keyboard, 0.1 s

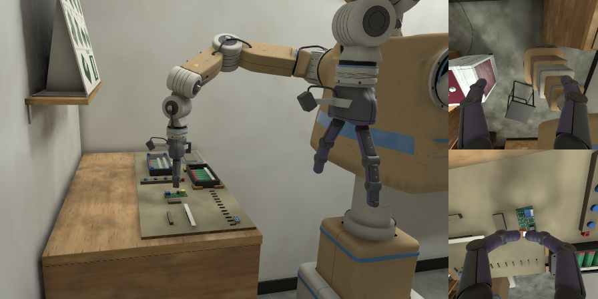R -126 371 995, 0 100 0, -8 0 100, 6, tips 0 -12 130, 0 10 131. L 196 180 538, 0 100 0, -27 0 96, 126, tips 0 75 146, 0 -74 147. Base. Camera 413, 1 25 97, 100 -4 0

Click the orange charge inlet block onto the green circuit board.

R> a2 f2 w3 q3 x6
